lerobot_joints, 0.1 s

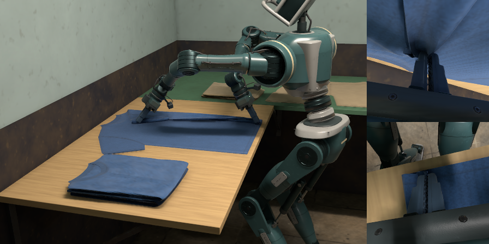R joints 99 -15 -116 97 -50 66 -107, 180 91 825, -47 -17 -87, -35 94 1, 3. L joints 96 38 -124 77 57 -64 105, 621 376 824, 42 49 -77, -75 66 0, 4. Torso joints 335. Base. Camera -772 1792 1489, 59 -74 -33, -79 -62 -3
{"right_j1.pos": 99.2, "right_j2.pos": -15.3, "right_j3.pos": -115.9, "right_j4.pos": 96.8, "right_j5.pos": -50.5, "right_j6.pos": 65.9, "right_j7.pos": -107.3, "right_grip.pos": 3, "left_j1.pos": 95.6, "left_j2.pos": 38.2, "left_j3.pos": -124.4, "left_j4.pos": 77.1, "left_j5.pos": 57.4, "left_j6.pos": -64.4, "left_j7.pos": 104.6, "left_grip.pos": 4, "t1.pos": 334.9, "forward.pos": 0.0, "left.pos": 0.0, "turn_left.pos": 0.0}

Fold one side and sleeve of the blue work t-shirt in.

{"right_j1.pos": 99.1, "right_j2.pos": -15.4, "right_j3.pos": -116.1, "right_j4.pos": 96.8, "right_j5.pos": -50.5, "right_j6.pos": 65.8, "right_j7.pos": -107.3, "right_grip.pos": 0, "left_j1.pos": 95.2, "left_j2.pos": 38.1, "left_j3.pos": -124.4, "left_j4.pos": 76.6, "left_j5.pos": 57.5, "left_j6.pos": -64.1, "left_j7.pos": 104.6, "left_grip.pos": 5, "t1.pos": 334.8, "forward.pos": -0.1, "left.pos": 0.1, "turn_left.pos": 0.0}
